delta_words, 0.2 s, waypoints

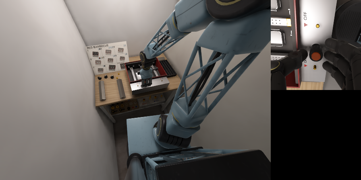R 81 648 499, 0 100 1, 25 1 -97, 36, tips 0 -31 176, 30 28 178, 0 29 178, -30 28 178. Base. Camera 795, 0 84 54, 100 0 0

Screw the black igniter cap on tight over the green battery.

R right 0 tipaway 0 close 9t500506499i500495500m500495500r500495500 B500500500
